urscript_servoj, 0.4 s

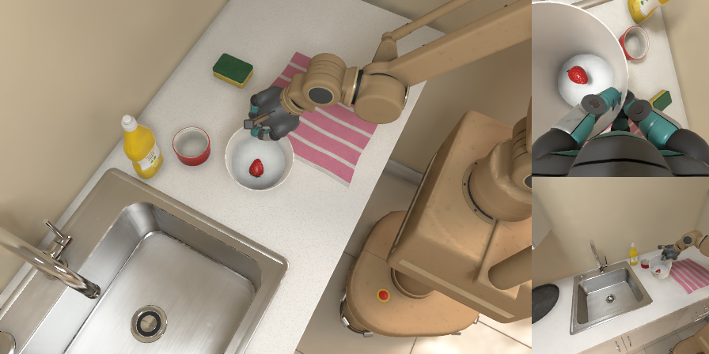R joints -14 20 142 4 56 66, 561 151 1088, 53 20 -82, 56 -82 16, 0, tips 0 -13 120, 7 4 118, -7 4 119. Torso joints 192. Camera 298 599 1941, 20 -37 -91, -88 -48 0
servoj([-0.2522, 0.3405, 2.4766, 0.0763, 0.9702, 1.1537])
rq_move(255)
set_thumb([0.000, -0.013, 0.120])
set_index([0.007, 0.004, 0.118])
set_middle([-0.007, 0.004, 0.119])
set_torso([0.192])

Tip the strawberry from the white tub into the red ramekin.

servoj([-0.3330, 0.3604, 2.4196, -0.3624, 0.9087, 1.4669])
rq_move(222)
set_thumb([0.000, 0.012, 0.098])
set_index([-0.019, -0.011, 0.086])
set_middle([0.019, -0.011, 0.086])
